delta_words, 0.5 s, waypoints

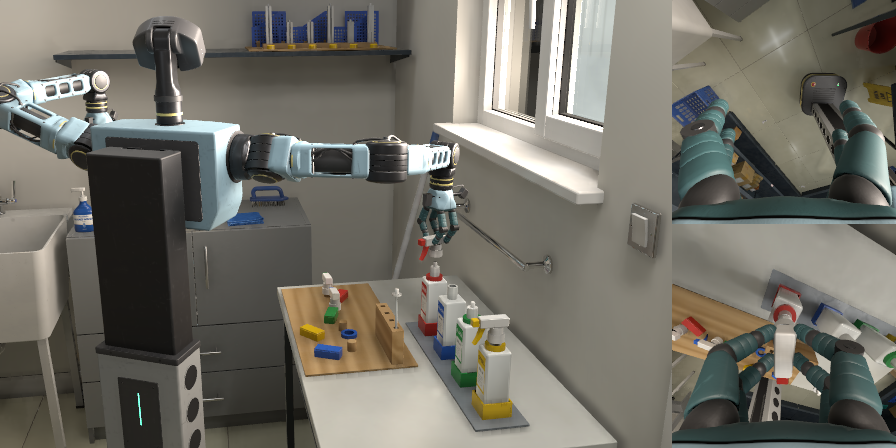R 261 567 1805, -4 100 0, 55 2 -84, 15, tips 19 -14 129, 19 17 130, -19 15 130, -19 -16 130. L -687 404 2081, 0 100 0, 95 0 -31, 112, tips 19 66 131, 19 -66 131, -19 -66 131, -19 66 131. Base. Camera 840, 0 28 96, 100 0 0

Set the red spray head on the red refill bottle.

R right 1 down 8 ccw 1 close 15t500526485i500459472m500459470r500539473 L right 0
